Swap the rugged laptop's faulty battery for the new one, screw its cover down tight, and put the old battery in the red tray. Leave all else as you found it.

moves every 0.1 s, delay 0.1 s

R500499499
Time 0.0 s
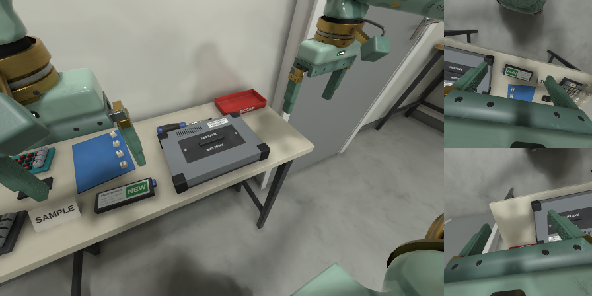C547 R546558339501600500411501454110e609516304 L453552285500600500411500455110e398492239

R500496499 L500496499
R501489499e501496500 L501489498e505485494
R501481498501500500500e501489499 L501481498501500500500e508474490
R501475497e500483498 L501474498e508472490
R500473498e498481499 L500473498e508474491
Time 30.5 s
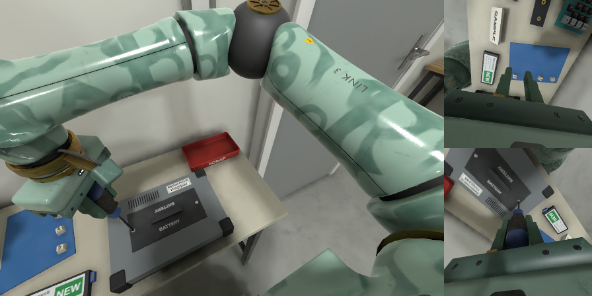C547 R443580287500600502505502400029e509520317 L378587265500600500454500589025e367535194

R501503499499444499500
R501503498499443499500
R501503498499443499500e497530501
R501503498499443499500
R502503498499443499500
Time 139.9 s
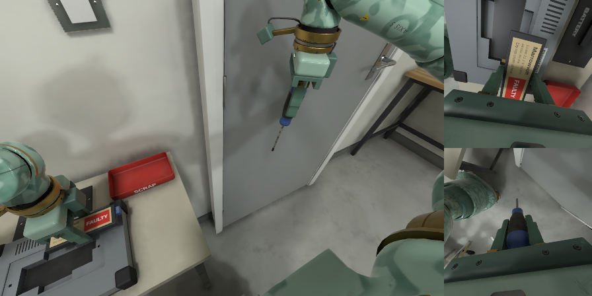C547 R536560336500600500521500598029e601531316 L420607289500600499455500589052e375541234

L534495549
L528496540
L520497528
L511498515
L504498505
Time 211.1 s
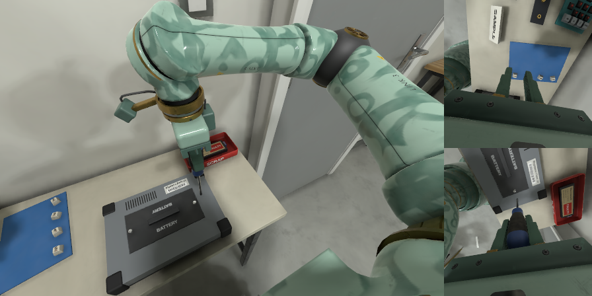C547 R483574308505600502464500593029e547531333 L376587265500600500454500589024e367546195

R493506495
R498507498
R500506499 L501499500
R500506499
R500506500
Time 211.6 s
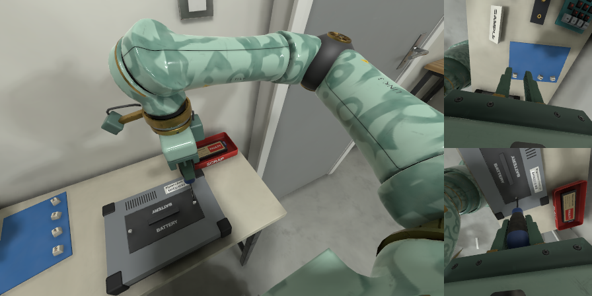C547 R480578306505600503464499593029e543532332 L376587265500600500454500589024e368546195

R501504500
R501503500
hold
hold
R500503500500523500500
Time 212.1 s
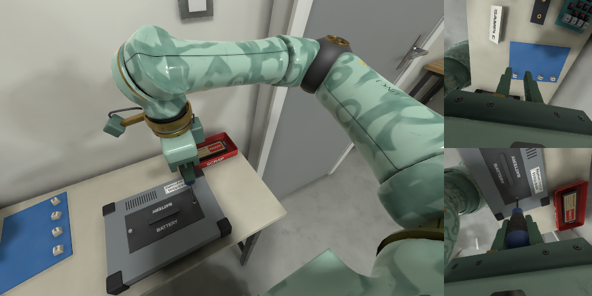C547 R480579306505600503464499593029e543533333 L376587265500600500454500589024e368546195

R501503499500547500500
R501503499500556500500
R500503499500556500500
R500502500500556500500
R500502500500557500500
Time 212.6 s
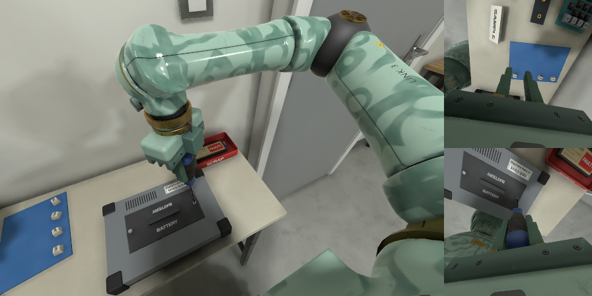C547 R479579305505600498549499587029e544525332 L376587265500600500454500589024e368546195

R500502500500557500500
R500502500500556500500
R500502500500556500500
R500502500500556500500
R500502500500557500500
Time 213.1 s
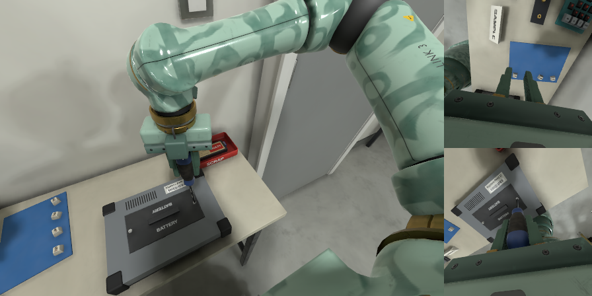C547 R479579305500600494600500499029e548515330 L376587265500600500454500589024e367546195

R500502500500557500500
R500502500500556500500
R500502500500556500500
R500502500499556500500
R500502501499557500500e494474485
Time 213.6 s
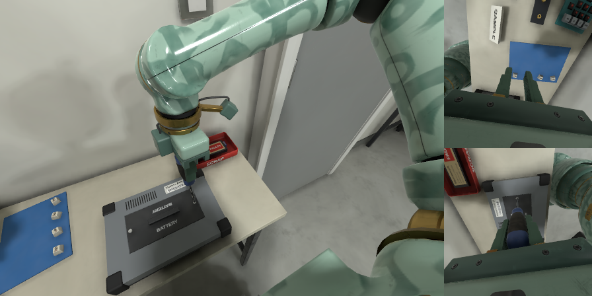C547 R479579305495600497547500412029e549504325 L376587265500600500454500589024e367546195

R500502500499557500500 Le500503500
R501502500500556500500
R501502500500556500500e490480484
R501502501499557500500e491489490
R501502500499557500500e493496496
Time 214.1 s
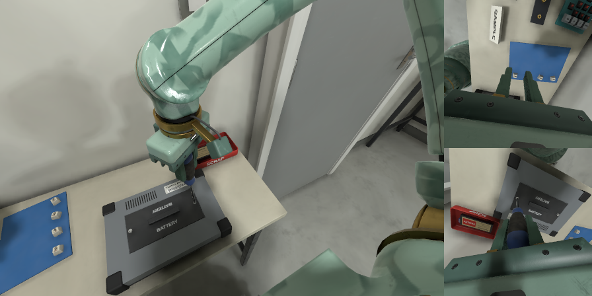C547 R479579306495600503445500417029e545490316 L376587265500600500454500589024e368547195

R501501500499551500500e495500500
R501498499499519500500e502508507
R500494499500485500500
R500494499500461500500
R500498499500448500500
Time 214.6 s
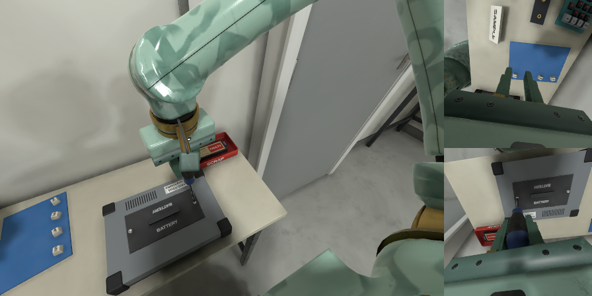C547 R479578306496600505421500438029e545491317 L376587265500600500454500589024e368547195

R500500499500443500500
R499500499500441499500
R500499498500441499500
R500499498500442500500
R501500499501442500500
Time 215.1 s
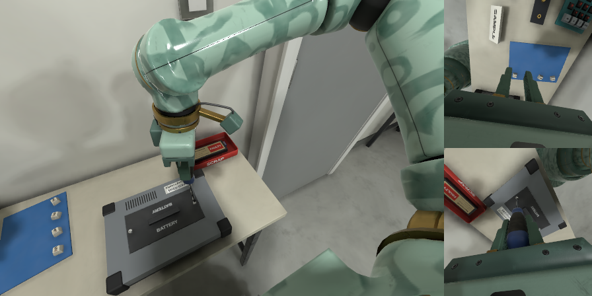C547 R479577305494600498519499402029e550506326 L376587265500600500454500589024e368547195

R501500499501442500500
R501500498500442500500
R501500499500442500500
R501500499501441500500
R501500499501441500500e491513502
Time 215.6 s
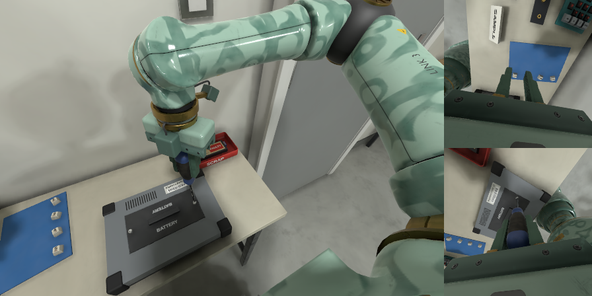C547 R479578305499600494597500474029e549519331 L376587265500600500454500589024e368547195

R501500499501442499500
R501499500500442500500
R501499500500442500500
R502500500501442500500
R501500500501442500500
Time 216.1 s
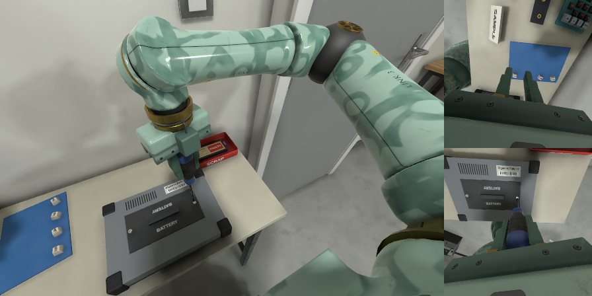C547 R480577305504600497565500576029e545528332 L376587265500600500454500589024e368547195

R501500500500442499500
R501500501500442499500
R500500501500446500500
R500500500500467500500e498507500
R500502500
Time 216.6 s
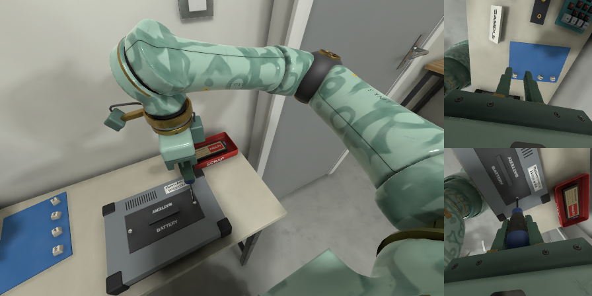C547 R480578306505600502467500594029e542539332 L376587265500600500454500589024e368547195

R500504500
R501505499500500500500
R501503499
hold
R500502500
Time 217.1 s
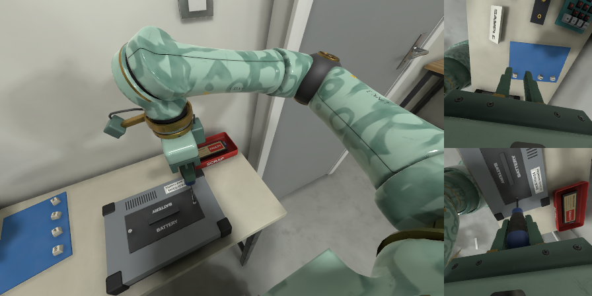C547 R480579306505600503463499593029e542540333 L376587265500600500454500589024e368547195

hold
R500502500500504500500
R501502499500524500500
R501503499500546500500
R501503499500555500500
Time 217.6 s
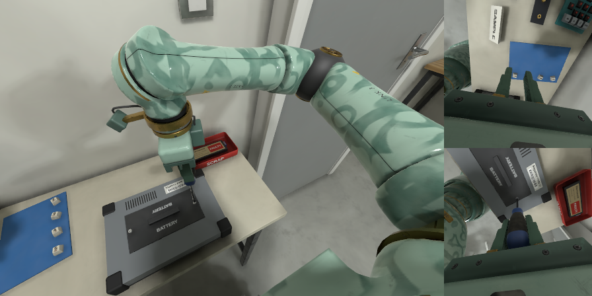C547 R480579306505600501487499599029e542538333 L376587265500600500454500589024e368547195

R501503499500557500500
R500503499500557500500
R500503500499557500500
R500503500499557500500e506486498
R500503500500557499500
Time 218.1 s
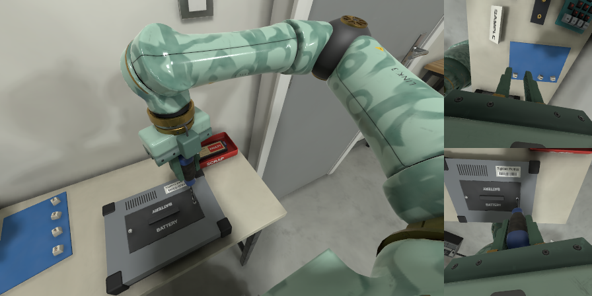C547 R480579305503600495581500559029e546527332 L376587265500600500454500589024e368547195

R500503499500557499500
R500503500500557500500
R500503500499557500500
R500503501499557500500
R500502500499557499500
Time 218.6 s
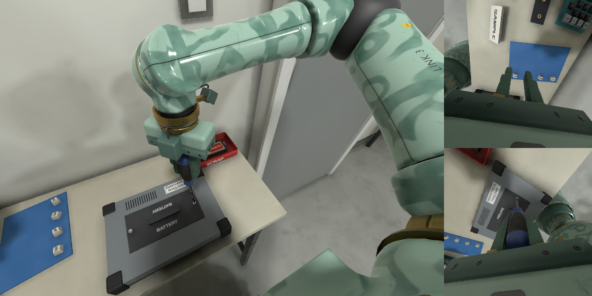C547 R479579305497600495590500457029e549517330 L376587265500600500454500589024e367547195

R500502500500556499500
R501502500500556499500
R501502501499557500500
R501502501499557500500
R501502500499557500500
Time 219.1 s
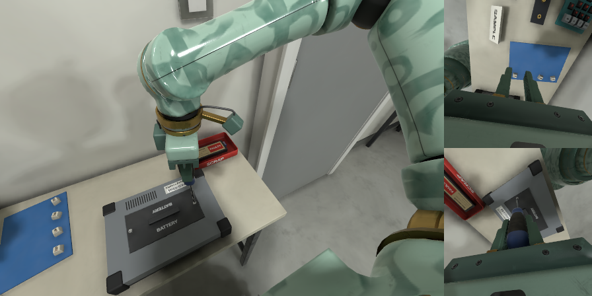C547 R479579306493600499506500400029e550505326 L376587265500600500454500589024e367547195

R501502500499557499500
R501502500499557499500
R501502500499556500500e485473479
R501502500499551500500e488480483
R501498499500520500500e498500499
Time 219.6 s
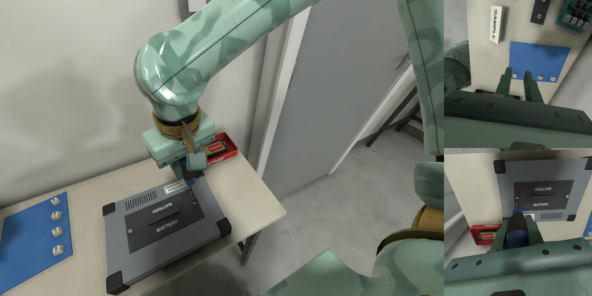C547 R479579306496600505416499446029e545491317 L376587265500600500454500589024e368547195

R500495499500485500500
R500494500499461500500
R500497499500448500500
R499500499501443500500
R499500498501442499500
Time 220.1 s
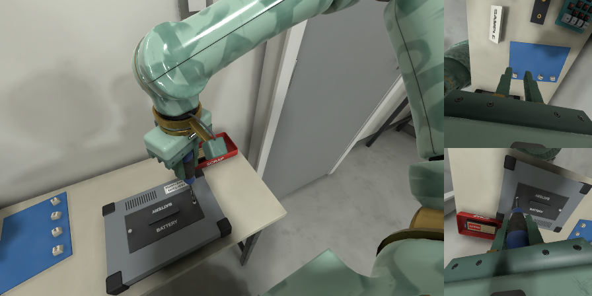C547 R479578306494600502454499411029e548497321 L376587265500600500454500589024e368547195

R500500498501442499500
R500499498500442500500
R501500499500442500500
R501500499501442500500
R501500498501442499500
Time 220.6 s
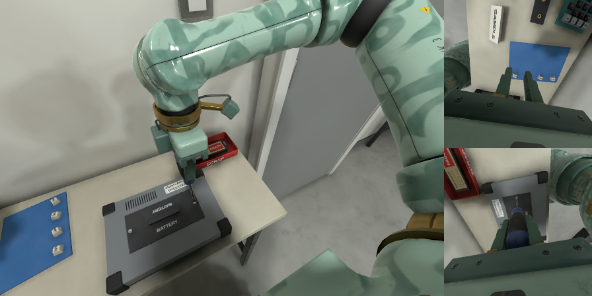C547 R479578305495600496560500420029e550512329 L376587265500600500454500589024e368547195

R501499498500441499500
R501500499500442500500
R501500500500442500500e495513503
R501500500501442500500
R501500499501442500500
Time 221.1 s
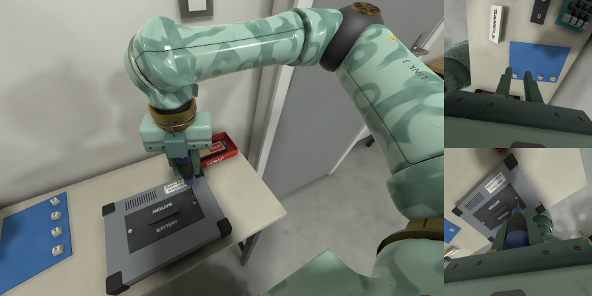C547 R480578305502600494598500519029e548522331 L376587265500600500454500589024e368547195

R501500500500442500500
R501499500500441499500
R501499501501442500500
R501500501500442500500
R501500500500442499500
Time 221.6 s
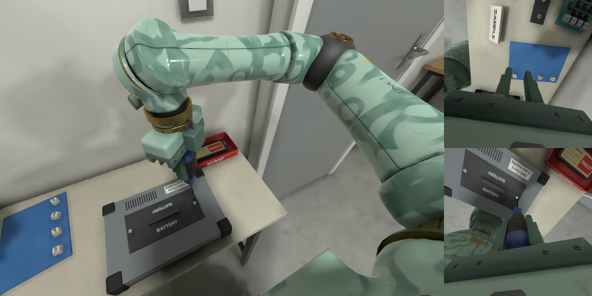C547 R480578305505600499526499597029e544532332 L376587265500600500454500589024e368547195

R500500500501446500500
R500501500500467500500
R501502500500489500500
R501503500
R500505500
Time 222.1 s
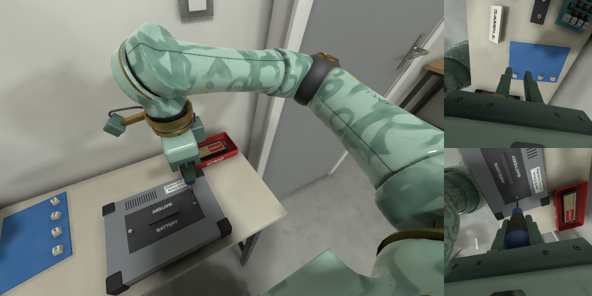C547 R480578306505600503463499593029e542540332 L376587265500600500454500589024e368547195

hold
hold
hold
R501503499500524500500
R501503499500548500500
R500503499500556500500
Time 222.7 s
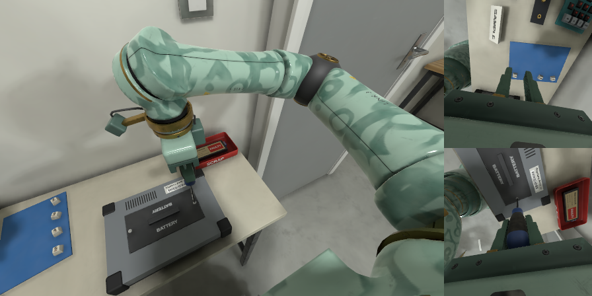C547 R480579306505600502477499597029e542539333 L376587265500600500454500589024e368547195

R500503499499557499500
R500503499499557499500
R501503499500557499500e506485499
R501503499500557500500
R500503499499557500500
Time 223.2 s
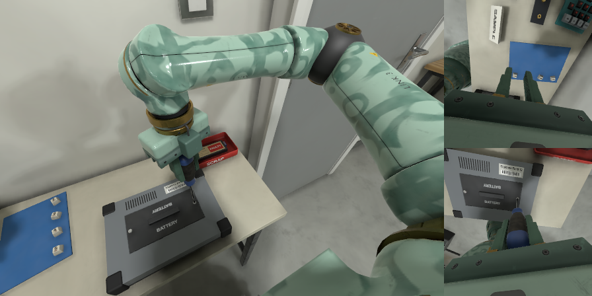C547 R480579305503600496574500567029e545529332 L376587265500600500454500589024e368547195

R500503500499556499500
R500503500499557499500
R500503499499557499500
R500503499499557500500
R500503500499557500500
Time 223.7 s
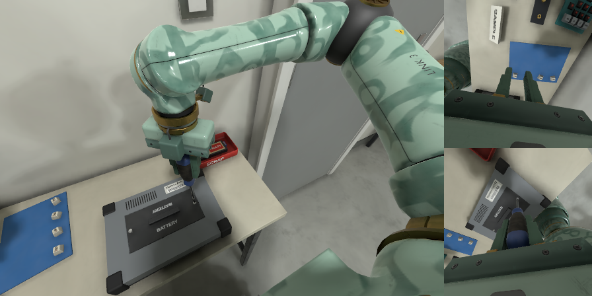C547 R479579305498600495595500468029e549519331 L376587265500600500454500589024e368547195

R500503500499557500500
R500503500499557500500
R501503500499557500500
R501503500499557500500
R501503501498557500500
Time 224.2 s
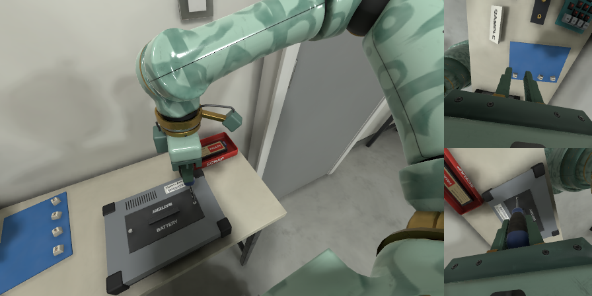C547 R479580306493600500517501401029e550507327 L376587265500600500454500589024e368547195

R501502500498557500500
R501502500499557500500
R501502499499557500500e486472480
R501502500499551500500
R501498499499520500500
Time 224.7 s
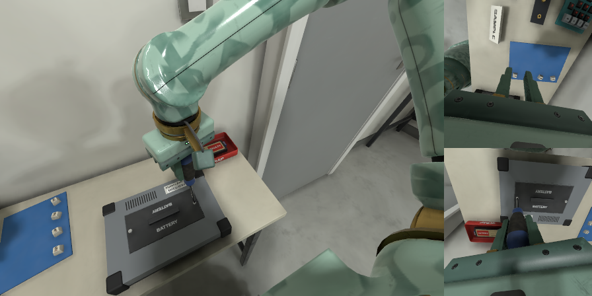C547 R479580306496600505422500438029e545492318 L376587265500600500454500589024e368547195

R500495499499485500500
R500495499499461500500
R500497499500448499500
R499499499501443499500
R499500499500442500500
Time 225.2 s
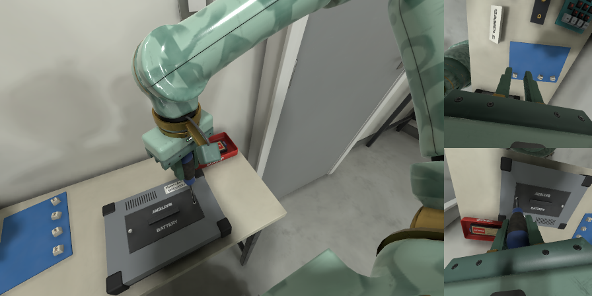C547 R479578306495600503445499417029e547496321 L376587265500600500454500589024e367547195

R500500499500442500500
R501500499501442500500
R500500498501442500500
R500499498500442499500
R501499499500442499500
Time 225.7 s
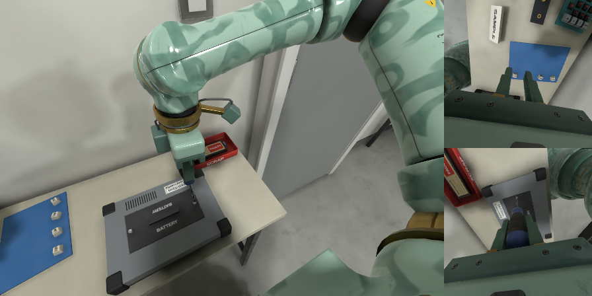C547 R479578305495600497550500414029e550511328 L376587265500600500454500589024e368547195

R501500499501442500500
R501500499501442500500
R501500499500441500500
R501500499500441500500
R502500499500442500500
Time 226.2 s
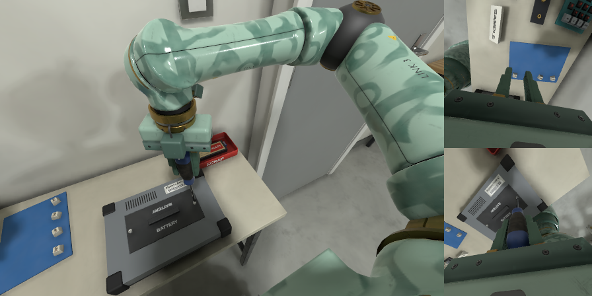C547 R479578305501600494600500508029e547523332 L376587265500600500454500589024e368547195

R502500500501442500500
R501500500501442500500
R501499500500442499500
R501499501500442499500
R500500501500442500500
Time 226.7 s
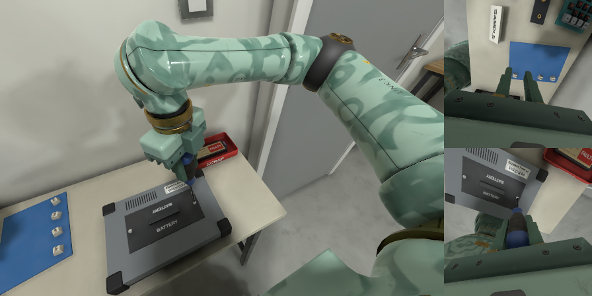C547 R480578305505600498536500593029e543534333 L376587265500600500454500589024e368547195

R500500500500446500500e496514500
R501501500501467500500
R501502500
R500504500500499500500
R500505499
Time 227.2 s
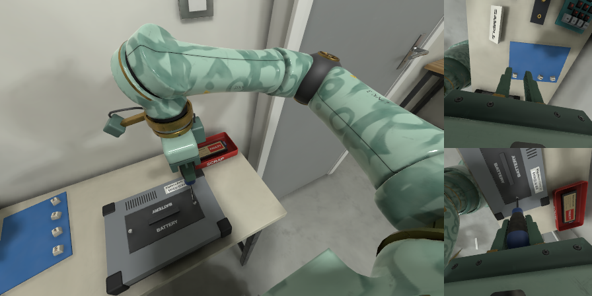C547 R480579306505600503463499593029e542540332 L376587265500600500454500589024e368547195

R500503499
hold
hold
R501503500499524500500
R501503499499548501500
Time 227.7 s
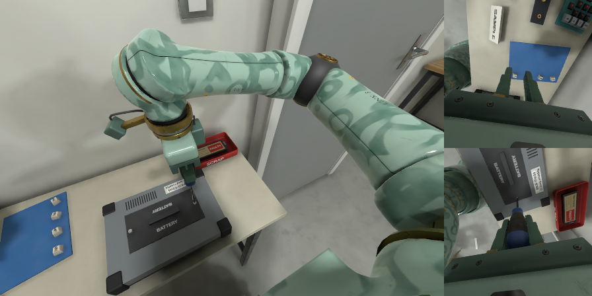C547 R480579306505600503463499593029e541541332 L376587265500600500454500589024e368547195

R501503499500556500500
R500503499500557499500
R500503499499557499500
R500503499499557500500
R501503499499557500500
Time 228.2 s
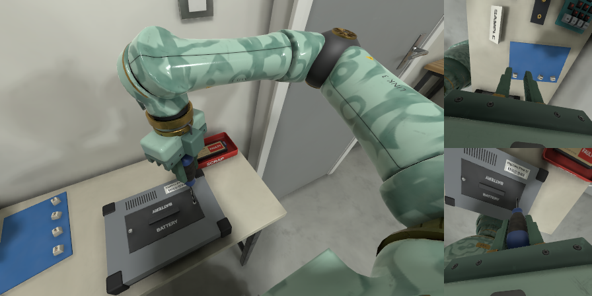C547 R480580305504600497558500582029e545530333 L376587265500600500454500589024e368547195

R500503499499556499500
R500503499499557499500
R500503500499557499500
R500503500499557499500
R500503500499557499500
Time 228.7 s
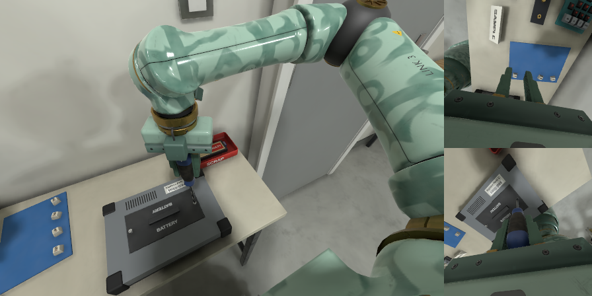C547 R479580305499600495599501489029e549519331 L376587265500600500454500589024e368547195

R500503500499557500500
R501503500499557500500
R501503500499557500500
R500503500499557499500
R501503500499557499500
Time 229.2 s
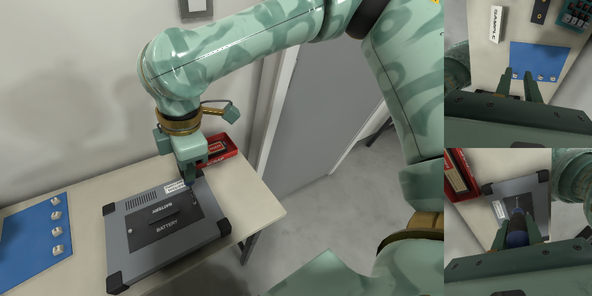C547 R479580306493600498537501407029e550508327 L376587265500600500454500589024e367547195

R501503500499556500500
R501503501498556500500
R501503500498557500500
R501502500499557500500
R502502499499551500500e490483486
